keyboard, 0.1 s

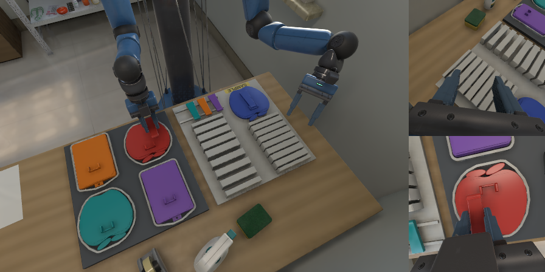R -193 663 413, 13 95 -28, -91 1 -41, 28. L 301 572 390, -37 73 -58, -83 2 56, 60. Base. Camera 741, 0 87 49, 100 0 0

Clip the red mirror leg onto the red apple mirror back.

R> a7 f4 s6 x28
